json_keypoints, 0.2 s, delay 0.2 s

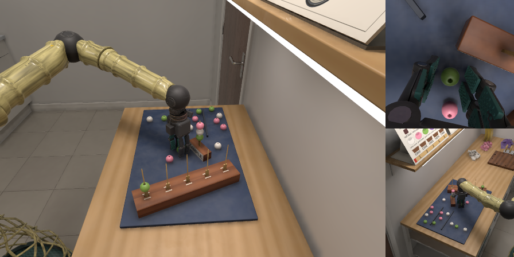R 512 -669 36, 0 0 -100, -57 -82 0, 46. Base. Camera -141 -918 647, 77 23 -59, 29 -96 0
{"arm": {"points": [511.9, -668.6, 155.7, 530.6, -641.3, 35.8, 493.1, -695.9, 35.7]}, "base": [0.0, 0.0, 0.000]}

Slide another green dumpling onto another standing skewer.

{"arm": {"points": [511.6, -667.8, 156.3, 523.1, -651.7, 36.1, 499.8, -685.7, 36.4]}}
